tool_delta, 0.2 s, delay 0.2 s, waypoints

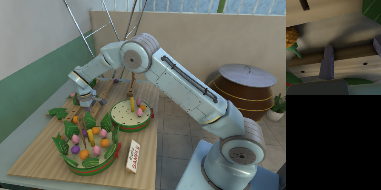R -260 519 609, 0 100 0, 10 0 100, 60. Base. Camera 547, 0 56 83, 100 -1 0

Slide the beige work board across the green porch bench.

R491501502499500500500 B500500500
